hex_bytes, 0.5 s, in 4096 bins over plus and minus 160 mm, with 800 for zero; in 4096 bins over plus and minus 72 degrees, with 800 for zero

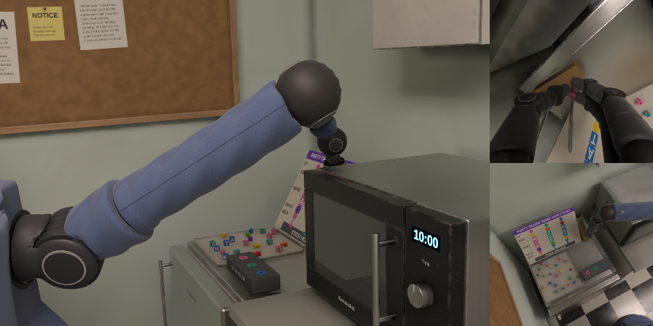R 245 485 1517, 11 98 15, -91 4 41, 1, tips 0 -12 176, 15 7 177, -15 15 179. Base. Camera 597, -1 18 98, 100 5 0

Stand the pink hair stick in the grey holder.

7B57FC672800800800FFF800800800800800800800800800800800800
